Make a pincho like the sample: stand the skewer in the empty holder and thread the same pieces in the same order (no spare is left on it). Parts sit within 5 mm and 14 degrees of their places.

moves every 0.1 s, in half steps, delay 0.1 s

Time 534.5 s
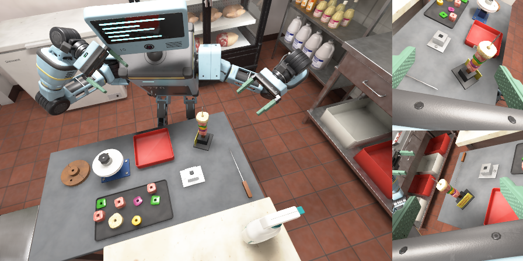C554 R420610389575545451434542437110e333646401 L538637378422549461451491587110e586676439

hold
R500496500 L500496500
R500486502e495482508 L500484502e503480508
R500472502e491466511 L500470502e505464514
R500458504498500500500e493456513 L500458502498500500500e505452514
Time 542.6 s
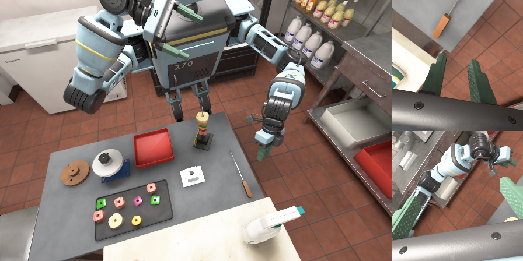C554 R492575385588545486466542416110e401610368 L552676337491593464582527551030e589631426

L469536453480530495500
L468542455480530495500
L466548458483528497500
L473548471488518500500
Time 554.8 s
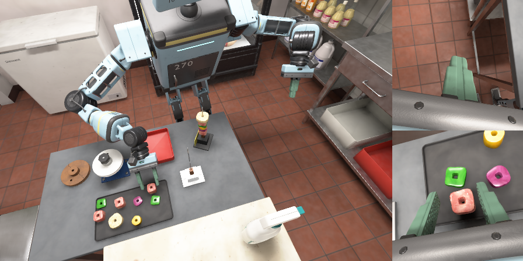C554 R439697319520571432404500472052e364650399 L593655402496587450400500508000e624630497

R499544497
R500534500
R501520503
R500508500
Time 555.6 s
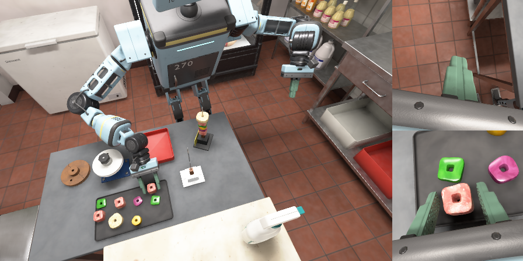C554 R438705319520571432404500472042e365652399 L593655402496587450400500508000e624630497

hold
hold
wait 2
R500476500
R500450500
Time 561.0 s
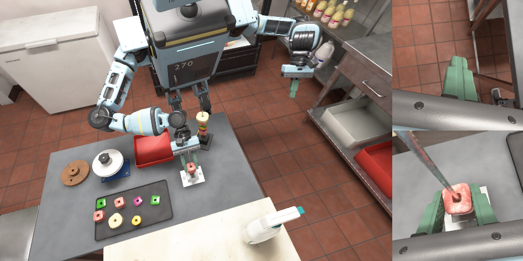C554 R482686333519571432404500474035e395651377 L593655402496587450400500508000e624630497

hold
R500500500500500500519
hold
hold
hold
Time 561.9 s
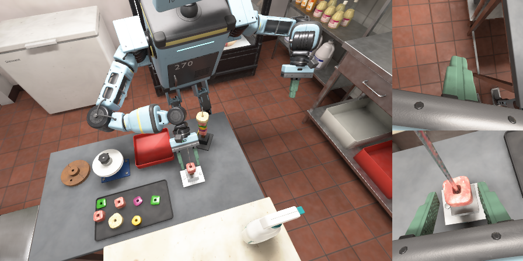C554 R480683339518571432403501475054e394651378 L593655402496587450400500508000e624630497

R446466534500518500500
R432474507500528500500e471482507
R422482484501534503500e469480506
R421486474501536503500e471484507
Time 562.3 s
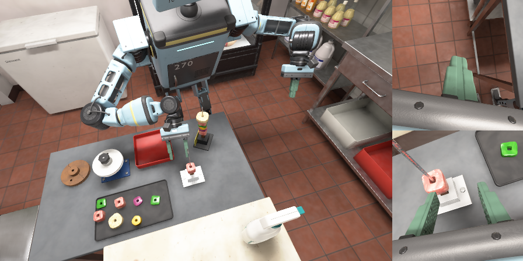C554 R466676342505571429400500493054e387648379 L593655402496587450400500508000e624630497

R422490472500536500500
R425492469500536500500
R430498465500536500500e479482504
R434504463499536502500e484474500
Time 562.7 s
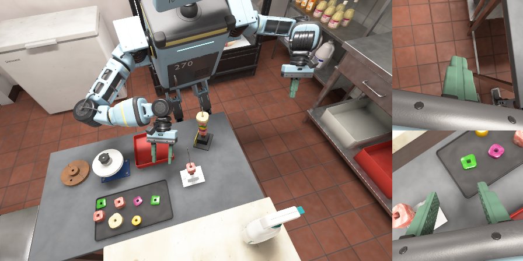C554 R450675335486571431402501520054e382645381 L593655402496587450400500508000e624630497

R437510457499536502500e488480500
R441516453500536500500e495482497
R444524448502534501500e502486492
R449526444500534500500e509494492
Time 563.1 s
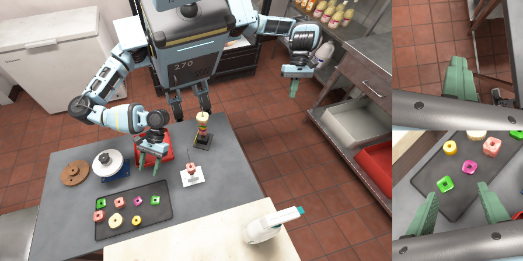C554 R437678325468571437411500545054e380641380 L593656402496587450400500508000e624630497

R453532441500536500500e519494487
R455534440500536500500e525496484
R459542442500532500500e528508486
R462556449500530500500e531510485
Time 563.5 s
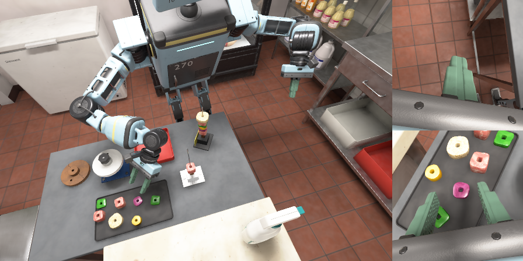C554 R426686312452571448426500567054e385641378 L593656402496587450400500508000e624630497

R472558464500522500500e527504488
R486550480
R497534494500502500500
hold
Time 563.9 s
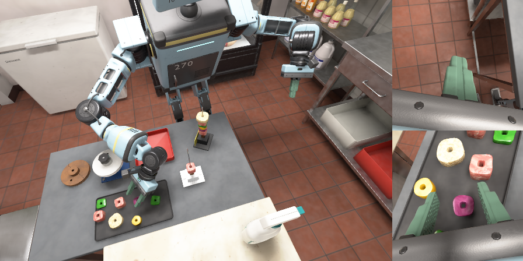C554 R422697307447571453433499575054e390643376 L593655402496587450400500508000e624630497

hold
R502500501
hold
R500510500500506500500
R499528502498520499500
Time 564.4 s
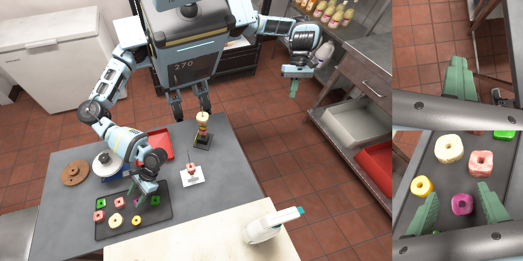C554 R422697307447571453434500575054e390643376 L593655402496587450400500508000e624630497

R501540503498526499500e537510487
R501540503500522500500e536504486
R500526500500514500500
R499512502
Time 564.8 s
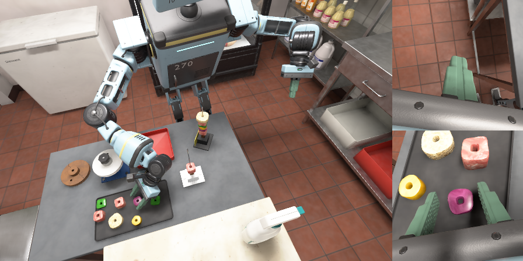C554 R422705308440571462447500585054e397645374 L593656402496587450400500508000e624630497

hold
hold
R500500500500500500479
hold
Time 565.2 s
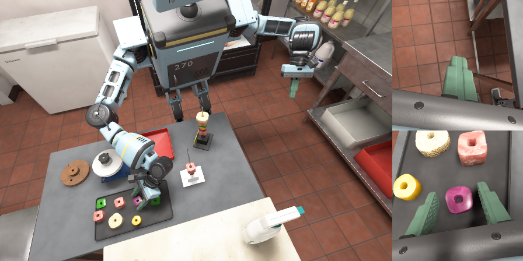C554 R422706308440571463448501585054e397646374 L593655402496587450400500508000e624630497

hold
hold
hold
hold
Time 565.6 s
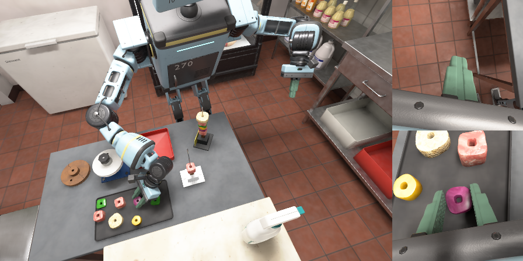C554 R422706308440571463448501585035e397646374 L593655402496587450400500508000e624630497

R500474500
R503444499
R508420502500494500500e482450492
R516410509500484500500e477442492
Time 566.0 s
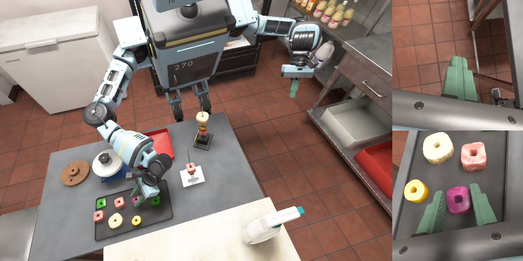C554 R423696308441571461446501584034e395640373 L593655402496587450400500508000e624630497

R525418516500474500500
R534438521502468501500
R540446523502464501500
R542448524500464500500
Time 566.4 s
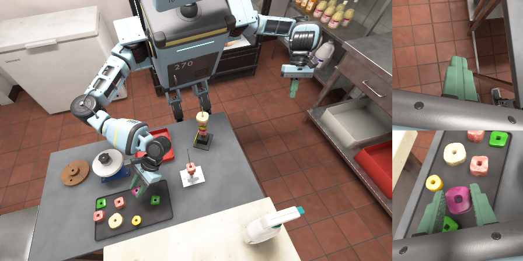C554 R430680312451571449428500570034e389632374 L593655402496587450400500508000e624630497

R542448524500464500500
R542448524500462500500
R542448524500462500500
R544450525500464500500
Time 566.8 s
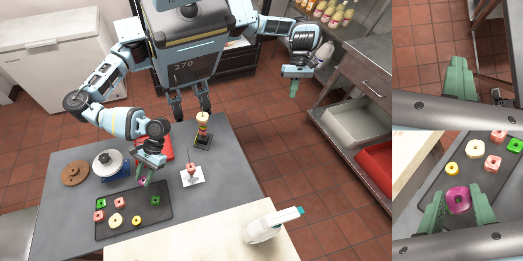C554 R440669317467571437412500547034e385628375 L593655402496587450400500508000e624630497

R544448525500464500500
R543448526500462500500e488474505
R543448526500462500500e488470505
R543448526500462500500
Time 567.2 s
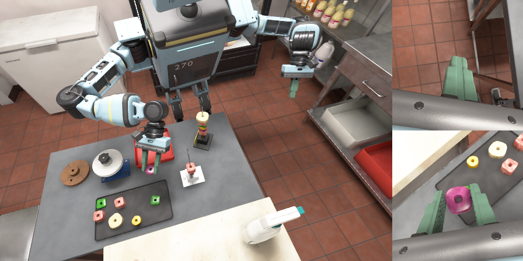C554 R449657323486571431402500520034e382622376 L593655402496587450400500508000e624630497

R543448526500464500500
R543450526502464501500
R544448527500462500500
R543450529500464500500
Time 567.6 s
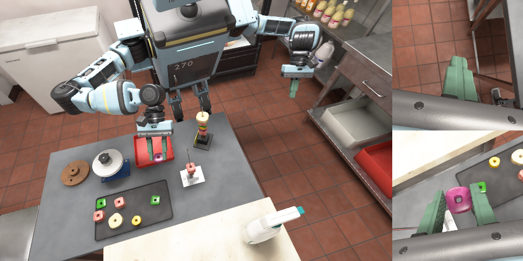C554 R459646329505571429400500492034e380618377 L593655402496587450400500508000e624630497

R536456525500468500500
R532464520500474500500
R517480510500486500500
R507494504
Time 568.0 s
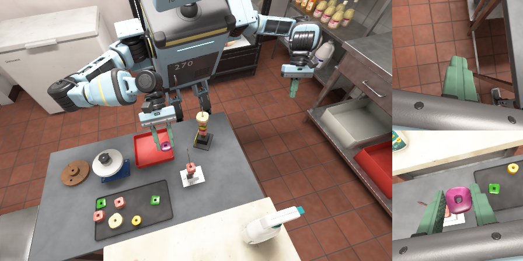C554 R465638333518571431404499474034e380615377 L593655402496587450400500508000e624630497

hold
R498500499501500498500
hold
hold
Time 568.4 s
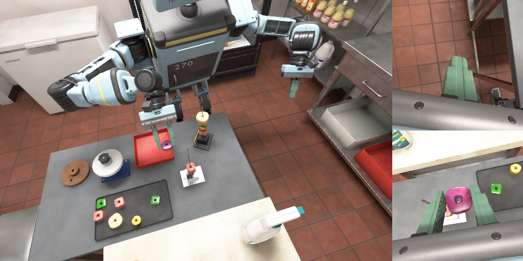C554 R465638333519571432404500473034e380615377 L593655402496587450400500508000e624630497

R519502499
R541504500
R559508501
R566508501
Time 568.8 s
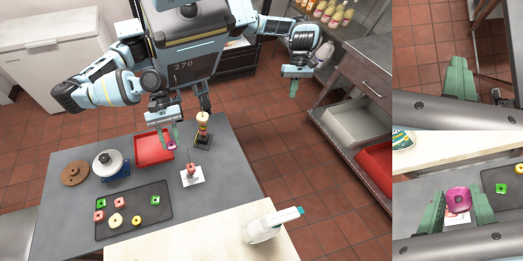C554 R473639333519571432404500474034e387616373 L593655402496587450400500508000e624630497

R557506500
R541504500
R520506502
R506510501
